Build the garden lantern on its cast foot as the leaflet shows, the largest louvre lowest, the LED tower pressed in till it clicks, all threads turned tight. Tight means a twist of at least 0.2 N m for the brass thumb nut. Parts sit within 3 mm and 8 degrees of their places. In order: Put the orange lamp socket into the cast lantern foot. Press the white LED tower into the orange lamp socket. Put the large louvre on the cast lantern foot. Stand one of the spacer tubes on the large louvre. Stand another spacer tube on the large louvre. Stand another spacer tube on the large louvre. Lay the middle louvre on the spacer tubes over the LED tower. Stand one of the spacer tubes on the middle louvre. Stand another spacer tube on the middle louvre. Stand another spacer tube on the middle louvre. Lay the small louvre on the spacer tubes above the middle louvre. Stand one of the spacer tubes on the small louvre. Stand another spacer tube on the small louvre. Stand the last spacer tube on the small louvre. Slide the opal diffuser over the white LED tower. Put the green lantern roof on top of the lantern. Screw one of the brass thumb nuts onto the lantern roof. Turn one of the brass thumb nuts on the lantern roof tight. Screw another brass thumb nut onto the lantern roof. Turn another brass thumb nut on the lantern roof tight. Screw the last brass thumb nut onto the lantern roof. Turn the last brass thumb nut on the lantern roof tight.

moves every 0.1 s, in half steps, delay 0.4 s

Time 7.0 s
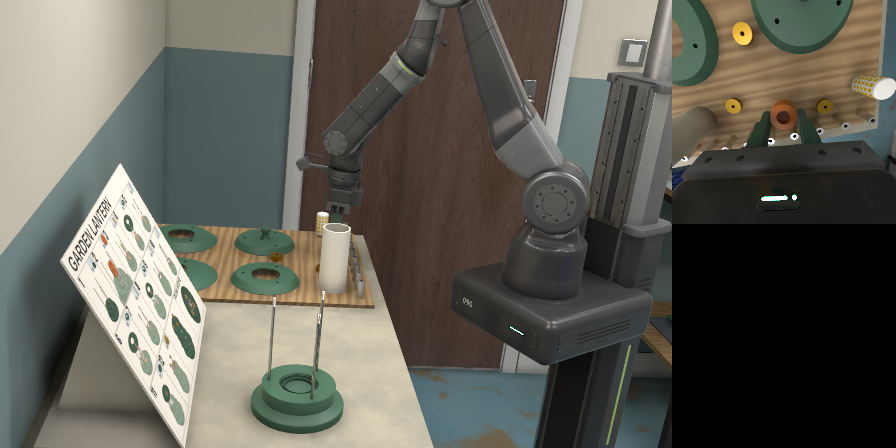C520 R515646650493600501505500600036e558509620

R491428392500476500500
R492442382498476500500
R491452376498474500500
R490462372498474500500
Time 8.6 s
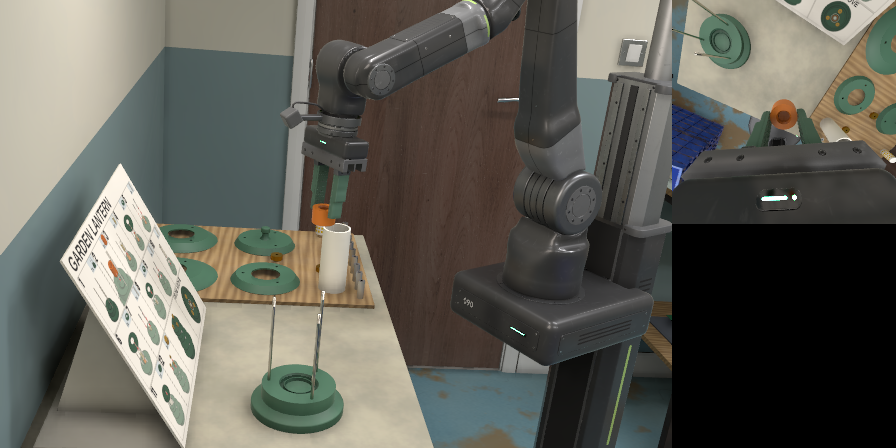C520 R508603556494600496438499578036e586497586

R492524382498478500500
R496530420498484500500
R498534460498492500500
R500522486
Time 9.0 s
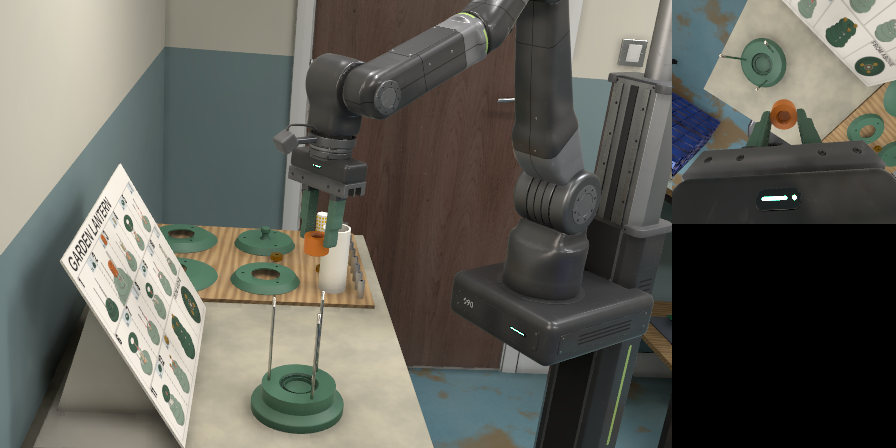C520 R506605528495600496425499566036e579503572

hold
R500500502
hold
hold
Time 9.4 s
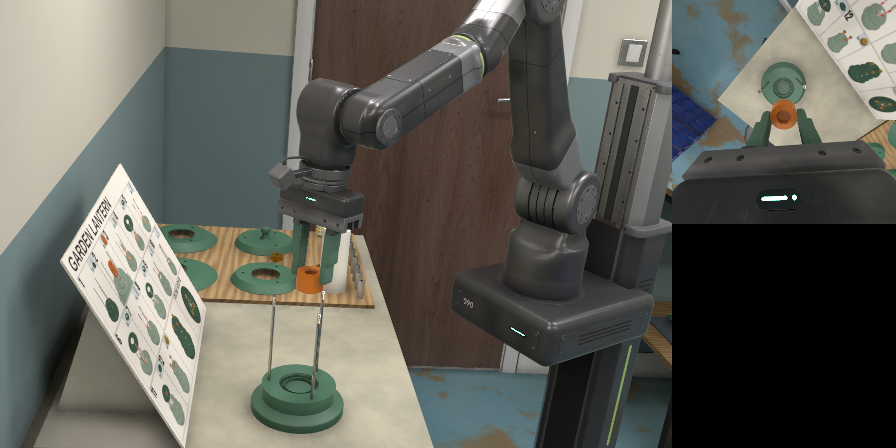C520 R504611509496600495417499556036e574509560

hold
hold
R501498504
hold
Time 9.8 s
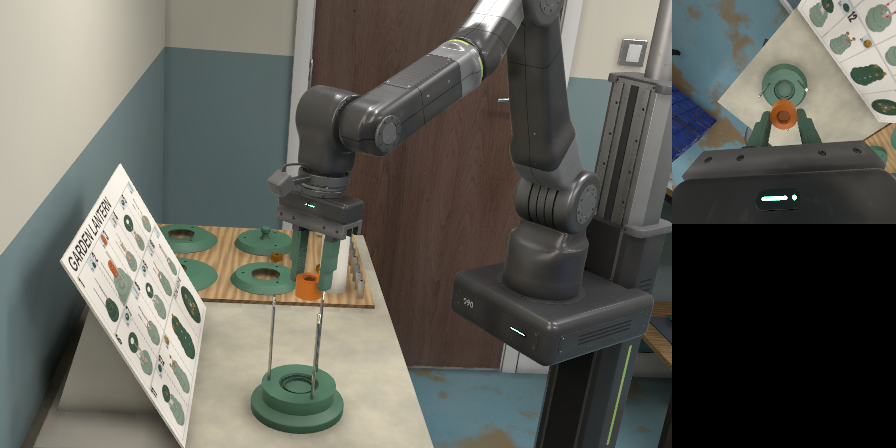C520 R504612509496600495417500556036e573510560

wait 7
R500520500500498500500
R500544498
R497560496
R498562498498498500500
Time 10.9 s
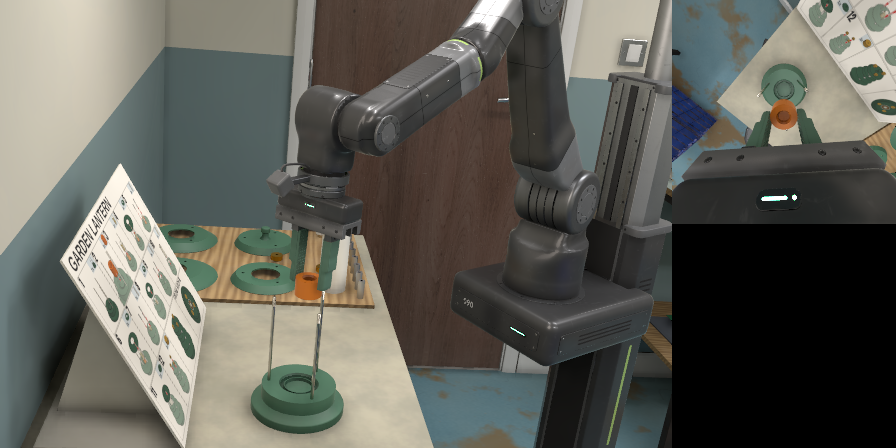C520 R504612509496600495417500556036e573510560

R500572500
R502580502
R502582502
R502578502
